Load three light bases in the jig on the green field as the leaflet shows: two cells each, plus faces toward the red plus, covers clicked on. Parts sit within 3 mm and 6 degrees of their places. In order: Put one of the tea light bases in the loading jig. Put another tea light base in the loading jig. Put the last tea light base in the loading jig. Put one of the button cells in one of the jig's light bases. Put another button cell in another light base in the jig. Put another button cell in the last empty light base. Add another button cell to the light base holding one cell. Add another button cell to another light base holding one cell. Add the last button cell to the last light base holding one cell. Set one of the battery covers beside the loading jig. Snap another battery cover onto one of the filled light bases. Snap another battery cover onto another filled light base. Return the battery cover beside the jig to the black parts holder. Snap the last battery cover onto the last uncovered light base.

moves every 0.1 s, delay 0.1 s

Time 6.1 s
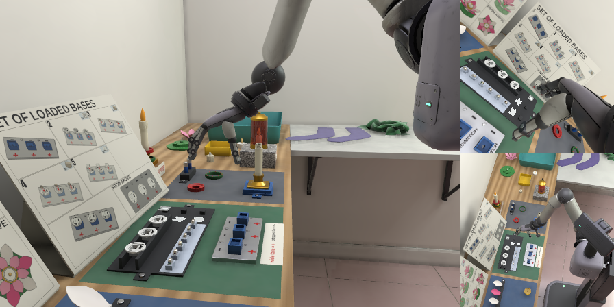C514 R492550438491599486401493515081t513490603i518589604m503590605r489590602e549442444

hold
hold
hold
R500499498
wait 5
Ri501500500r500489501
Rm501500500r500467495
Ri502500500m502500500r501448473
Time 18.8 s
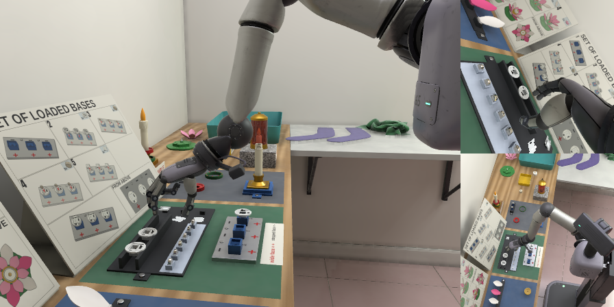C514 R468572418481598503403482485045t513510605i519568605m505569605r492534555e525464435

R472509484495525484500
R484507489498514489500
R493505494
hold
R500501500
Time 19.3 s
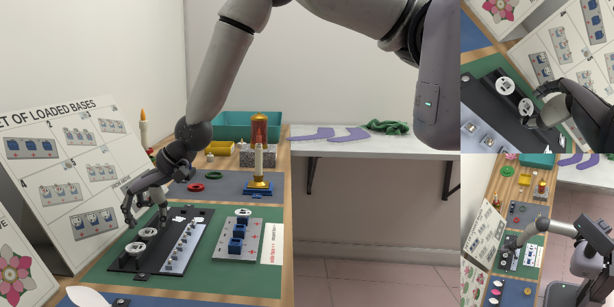C514 R460576413501600500401501515045t513510605i519568605m505569605r492534555e520467412

hold
hold
hold
R501501499
R501503499
R501506500
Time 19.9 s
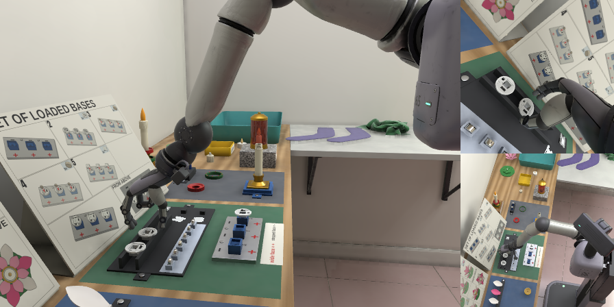C514 R460577413500600500401500515045t513510605i519568605m505569605r492534555e519468412

R501507500499500501500
R501507500
R500506499
hold
hold
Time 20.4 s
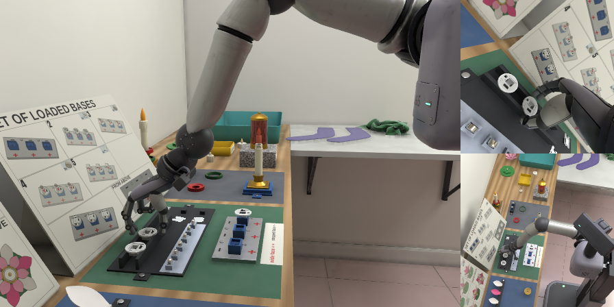C514 R460580414500600499401500515045t513510605i519568605m505569605r492534555e519470413

hold
R501499500t500504500i500496500m500496500
Ri500495500m500495500
Rt500504500i500495500m500495500
Rt500501500i500499500m500499500
Rt500506499i500497499m500497499r500500499
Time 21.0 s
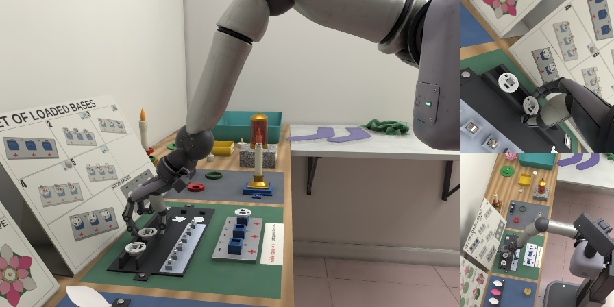C514 R460580414500600499401500515037t513514605i519563605m505564605r492534555e519471413

Rt500507499r500500497
Ri500497500
Ri500498500m500498500
Rt500505499i500497500r500500498
Rt500506499m500498500r500500498
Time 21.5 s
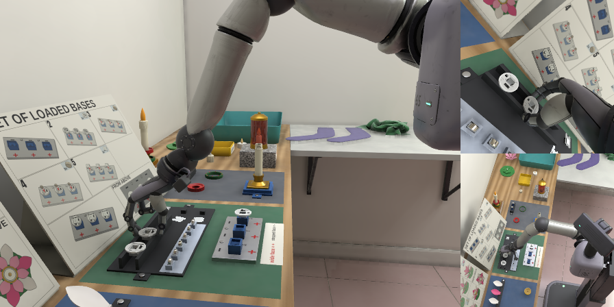C514 R460580414500600499401500515033t513516605i520561605m505562605r492534552e519471413

hold
Rr500501498
Rt500505500r500501499
hold
Rt501504500i500498500m500499500r500500501
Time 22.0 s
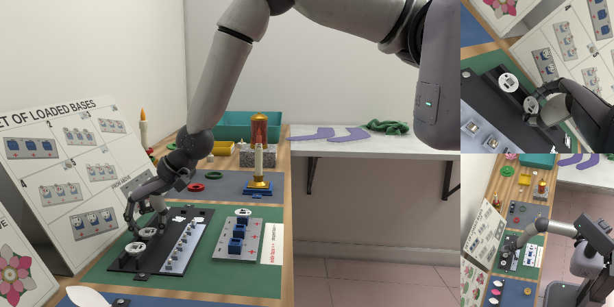C514 R460580414500600499401500515032t513516605i520561605m505561605r492535550e519471413

R500498499t501503499i500499500m501500500
R500495499t501502499r500499502
R501490499r500499502
R501484499500500501500i500499500r500499502
R504479500501498508500t500503500m499499500
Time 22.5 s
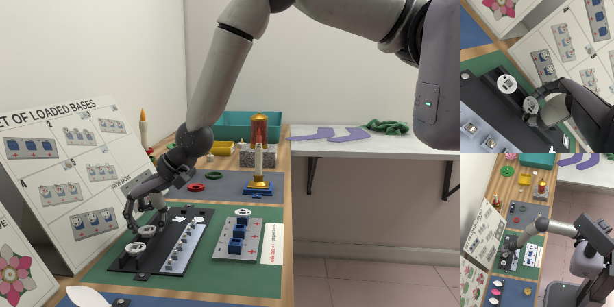C514 R459578414500600500401500515033t513516604i520561605m506561605r492534552e519470413

R510474501502494519500t500505500i500498500
R519475502504486526500m499498500r500501499
R529479502506476526500
R539486501509465520500t500503500m500499500
R547493501512456511500t500502500
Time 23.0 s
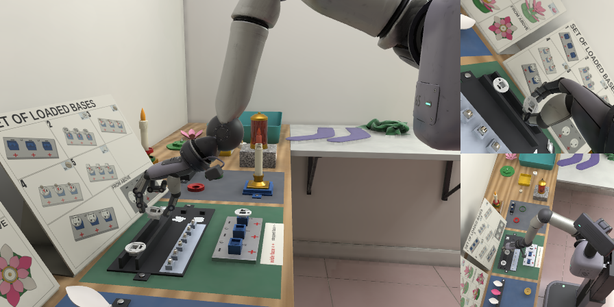C514 R465569415472596502404473496032t513517605i520561606m505561605r492535552e523464424

R551498502515451502500r500500501
R552501503515450494500t500502500
R549503504514453490500i500499500
R546504504512456487500t500502500r500499501e515488515
R541505505511459486500r500499501e509490505
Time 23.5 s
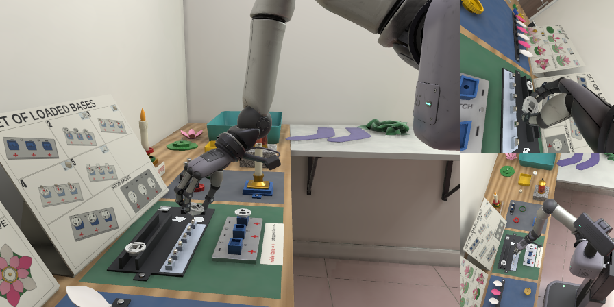C514 R485568416472596500430479432032t513516605i520561606m505561605r492535553e529459438

R538505505509461486500e501492492
R535507506507463485500t500501500m501500500r500500501
R532509505505466485500
R526511504503473485500
R517511502502482488500
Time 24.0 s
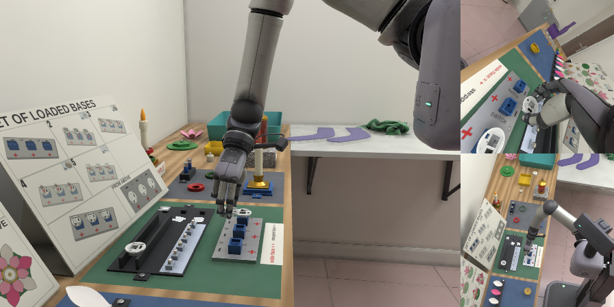C514 R501571418491600500474497404033t513516605i520561606m506561605r492534554e529457434

R510510501501490492500
R504508500m499500500
R502505500500499499500r500500501
hold
hold
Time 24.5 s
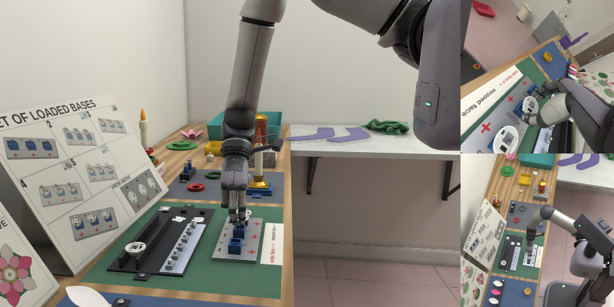C514 R505575419500600500485500401033t513516605i520561606m505561605r492534555e525461429

hold
hold
R500499499
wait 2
R500500499500501500500
R500501498500502500500
R500503498500503500500
R500504498499503500500
R501505498
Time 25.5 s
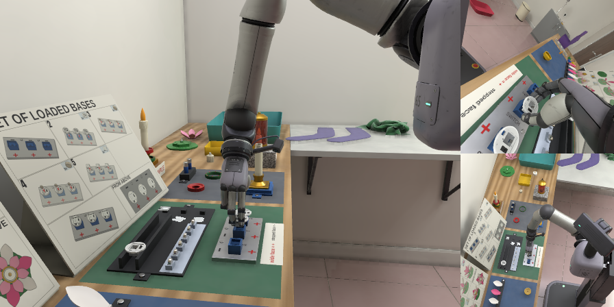C514 R504575418500600500483500401033t513516605i520561606m505561605r492534555e525461429

R501505499
R501505499500501500500
R500505499
R500504499
R500503499
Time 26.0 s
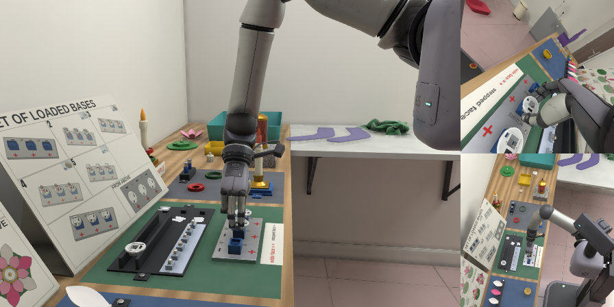C514 R504577418500600499481499402033t513516605i520561606m505561605r492534555e524463431

hold
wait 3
Rt500501500i500499500
Rt500499500i500501500m500501500
Rt500498500i500502500m500503500
Rt500496500i500504500m500504500
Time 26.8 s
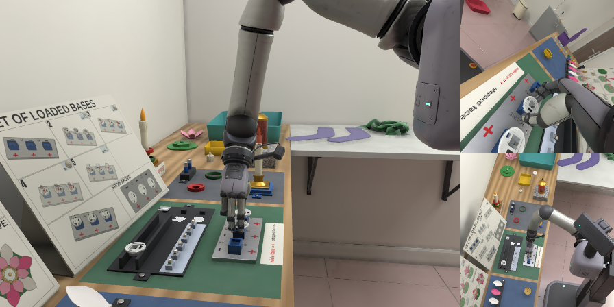C514 R504578418500600499481499402033t513515605i520561606m505561605r492534555e524464431

Rt500495500i500506500m500505500
Rt500495500i500507500m500505500
Ri500504500
hold
Rt500500499
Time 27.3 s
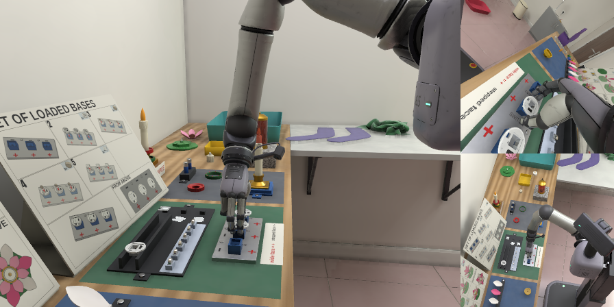C514 R504578418500600499481499402047t513510605i520569606m505568605r492534555e524464431

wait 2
R501497499t500501500m500499500
R500494499500500501500i500499499
R500488498500501504500
R497484497500504509500
R490482494499512519500
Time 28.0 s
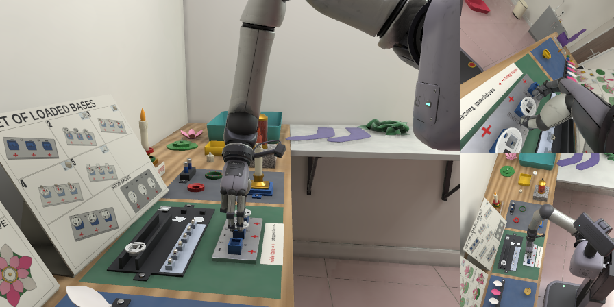C514 R504576418498600499481498402045t513511604i520568605m505568605r492534555e525463431

R482483490498520527500
R472486485493530530500
R463489481487538529500
R452493479482545523500
R444496478478550515500
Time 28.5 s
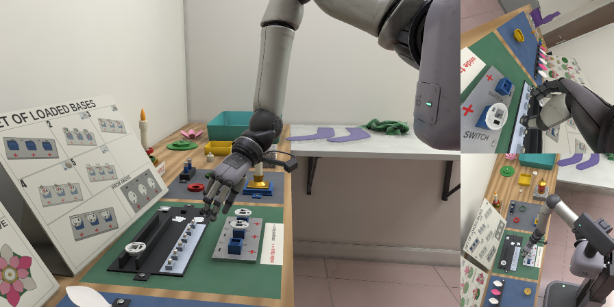C514 R492570412461592497450476417044t513511604i520568605m505568605r492534555e534462449

R438499478477552503500
R436502477476553491500e475523473
R441504478480550481500e476510463
R450507479485543474500
R460509481490535472500
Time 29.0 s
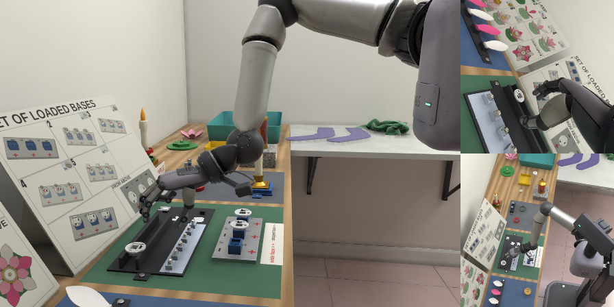C514 R467571404465594500408466482044t513511604i520568605m505568605r492534555e526474443

R469511484495526473500
R478512487498519476500
R487508491499511485500
R494503494
R499501498500502498500
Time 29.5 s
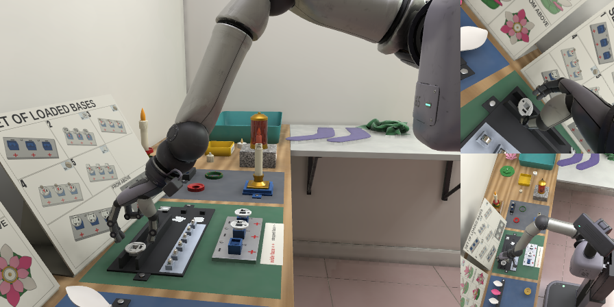C514 R457576398499600500401499514044t513511604i520568605m505568605r492534555e519471417

hold
hold
hold
hold
hold
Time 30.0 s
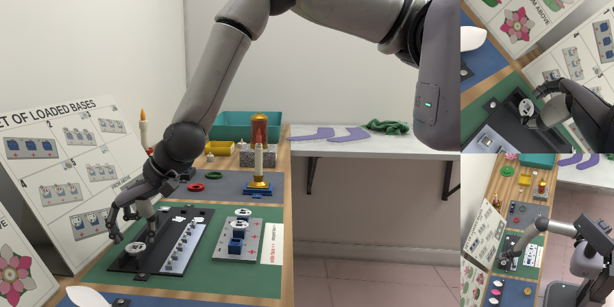C514 R457576398500600500401500515044t513511604i520568605m505568605r492534555e519471414

hold
hold
R501499500
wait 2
R501501500
R501503500
R501506500
R501508500
R501508500
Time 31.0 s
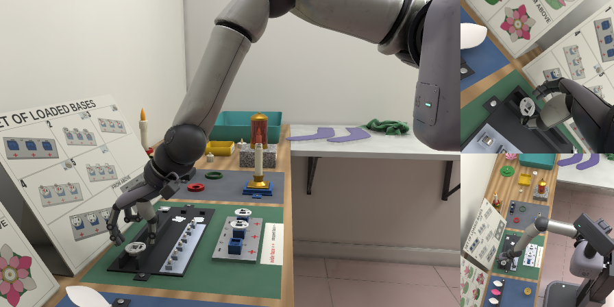C514 R458578399500600500401500515044t513511604i520568605m505568605r492534555e518472415

R501507500
hold
hold
hold
R501499499t500504500i500495500m500495500
Rt500505500
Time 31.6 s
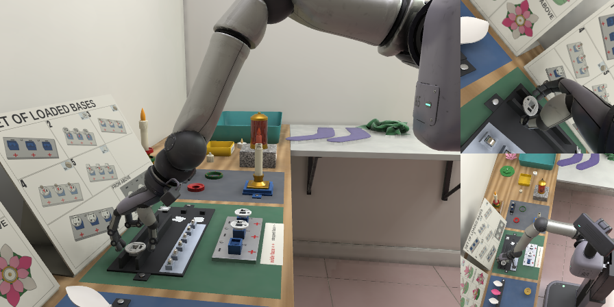C514 R458580399500600500401500515044t513511604i520568605m505568605r492534555e518474415

Rm500495500
Rt500501500i499500501m500499500
Rt500505499i499498500m500497499r500500499
Rt500502500m500499500r500500501
Rt500503500m500498500r500500501
Rt500504500i500498500m500497500r500500498
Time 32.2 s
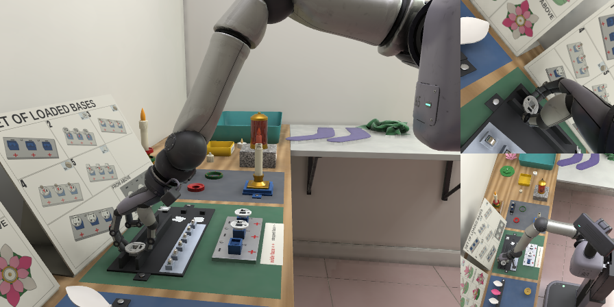C514 R458580399500600500401500515033t513516604i520563605m505562605r492534555e518474415

Rt500505499m500497499
Rt500506499i500497500m500496499
Rt500505499r500500498
Rt500504500r500500498
Rt500503500i500499500m500498500r500501498
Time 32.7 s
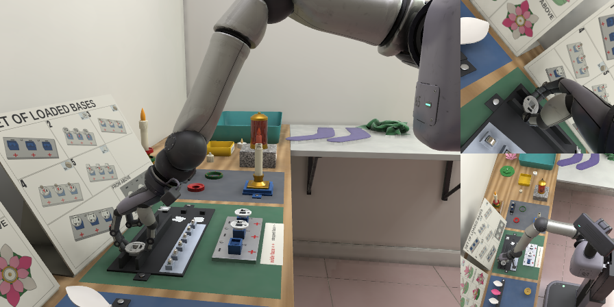C514 R458580399500600500401500515032t513517604i520561605m505561605r492534553e518474415

Rt500502500r500501499
Rr500500501
R501498500t501501500
R501495500r500499502
R501490500m500499500r500500502
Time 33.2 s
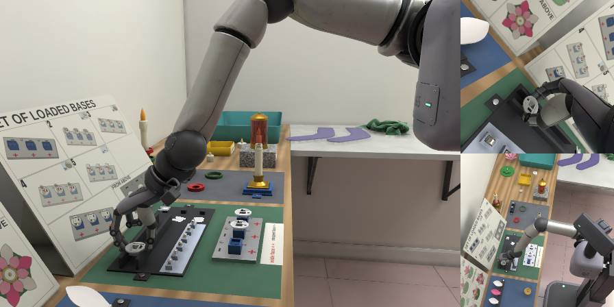C514 R458580399500600500401500515033t513516605i520562605m505561606r492534552e518474415

R501484499t500501500
R504480500500498504500
R508477500499494510500r500500501
R514477502500489518500i500500499
R520478502500483524500
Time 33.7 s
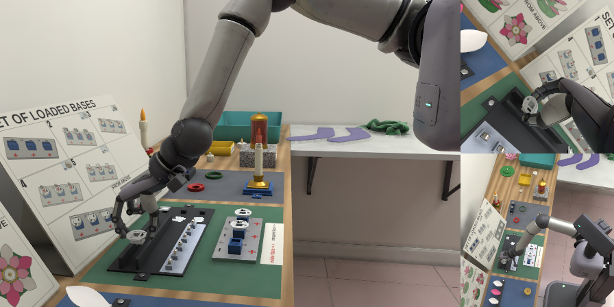C514 R459573399494600500401494511033t513516605i520562605m505561606r492534554e520469418

R527482502502476527500
R535487501506468527500i500500501e518515558
R543492501511462525500i500499501
R550496502516457521500
R553498503519454514500
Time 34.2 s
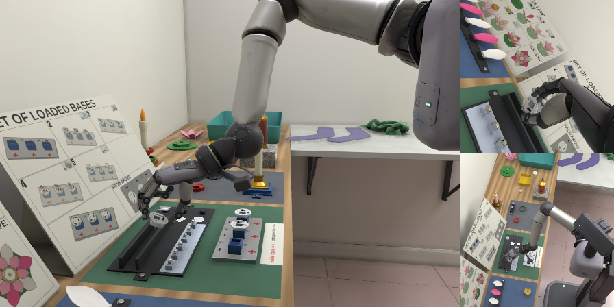C514 R471566401459591498413460470033t513516605i520562606m505561606r492534554e526472442

R554500503522452505500
R550502503522454496500
R545504503520458488500
R537505504517464484500
R529506504514471482500
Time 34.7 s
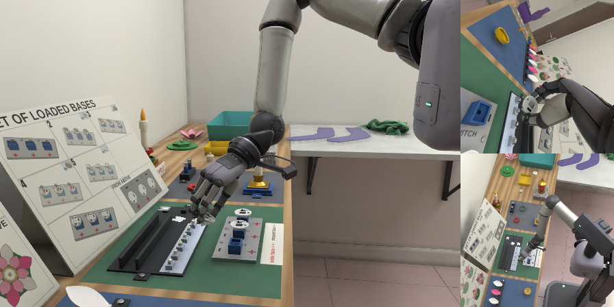C514 R491566401460591494454474415033t513516605i520562606m505561606r492534554e533465450

R521507505511478483500
R514508505509483484500
R511509504507486484500
R510510501505487483500
R508510500504490484500
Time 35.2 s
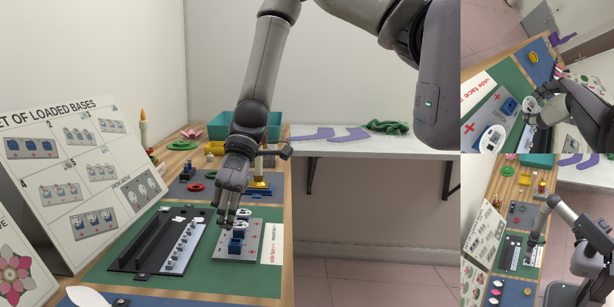C514 R500570403483599498479494402033t513516605i520562606m505561606r492534554e535461448

R506511500502493486500
R504510501501496490500
R503507500
R501504499
R501502499
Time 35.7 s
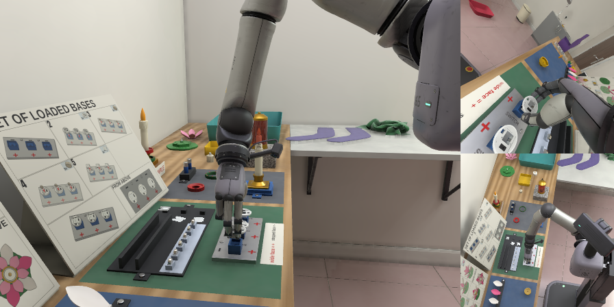C514 R503574404500600500487500401033t513516605i520562606m505561606r492534554e526460431

hold
Rt499501500
hold
hold
R500500499
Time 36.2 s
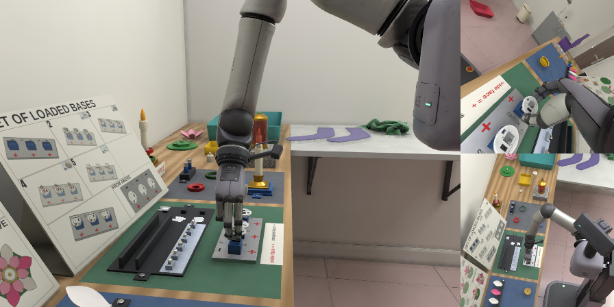C514 R503574404500600500487500401033t512516605i520562606m505561606r492534554e526461431

R499502498t500501500
R499504498500500499500
R499505498
R499505498
R500505499
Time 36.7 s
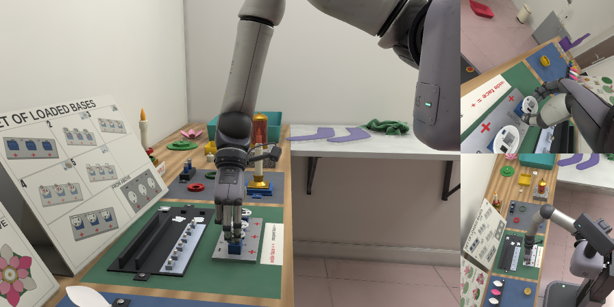C514 R502576403501600500487500401033t512515605i520562606m505561606r492534554e525462430

R500505499
R500505499
R500504499
R500503499
hold
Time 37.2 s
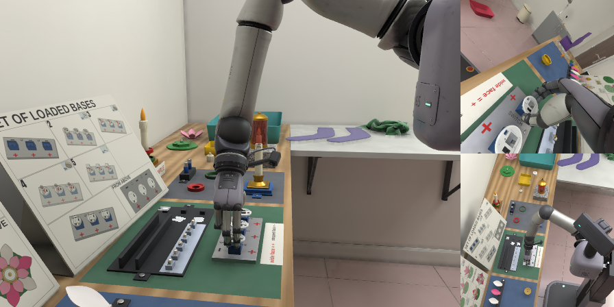C514 R502578403501600500487500401033t512515605i520562606m505561606r492534554e524464431

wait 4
Rt500499500i500501500m500501500
Rt500497500i500503500m500503500
Rt500496500i500504500m500504500
Rt500494500i500506500m500507500
Rt500496500i500505500m500506500r500500501
hold
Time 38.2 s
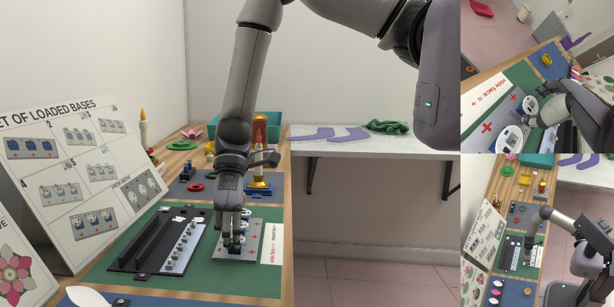C514 R502578403501600500487500401041t512512605i520566606m505565606r492534554e524464431

hold
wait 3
R501496499
R501492499
R501487499e505489499
R500483499e506486498
